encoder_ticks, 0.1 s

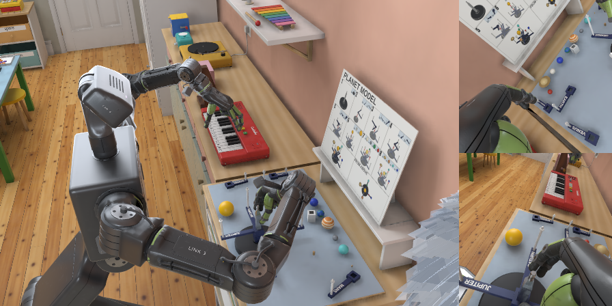R joints 76 35 -72 91 115 -75 -25, 422 -47 915, -36 7 -93, 11 99 3, 43, tips 15 18 124, 23 76 125, 6 76 126, -10 41 66, -21 39 59. L joints 106 85 -82 124 95 -74 16, 393 311 1024, 0 0 -100, -90 43 0, 96, tips 15 12 123, 24 -105 124, 6 -106 125, -10 -40 66, -22 -39 60. Torso joints 344. Base. Camera 139 -1040 1802, 17 82 -54, 97 -23 -5
2912,2449,1229,3086,3352,1197,1760,43,15,18,124,23,76,125,6,76,126,-10,41,66,-21,39,59,3257,3016,1120,3454,3132,1208,2225,96,15,12,123,24,-105,124,6,-106,125,-10,-40,66,-22,-39,60,344,0,0,2048

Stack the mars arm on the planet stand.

2957,2532,1227,3172,3291,1286,1944,43,15,18,124,23,76,125,6,76,126,-10,41,66,-21,39,59,3258,3015,1120,3453,3133,1207,2225,96,15,12,123,23,-106,124,6,-106,125,-10,-40,66,-21,-39,60,343,0,0,2048
